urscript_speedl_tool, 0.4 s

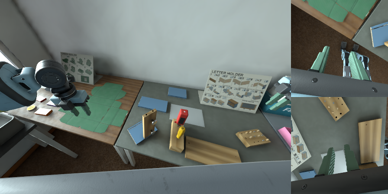R 597 348 297, 0 100 0, -26 0 -97, 22. L -294 371 270, 0 100 1, 100 0 5, 44. Base. Head -3 45. Camera 1423, 0 70 71, 100 0 0

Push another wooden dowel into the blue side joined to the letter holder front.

speedl(in_tool([0.079, -0.023, 0.221, 0.00, 0.00, 0.00]), a=5) # right
rq_move(204) # right
speedl(in_tool([0.000, 0.000, 0.000, 0.00, 0.00, 0.00]), a=5) # left
rq_move(153) # left
set_base([0.000, 0.000, 0.000])
set_head([0.00, 0.00])
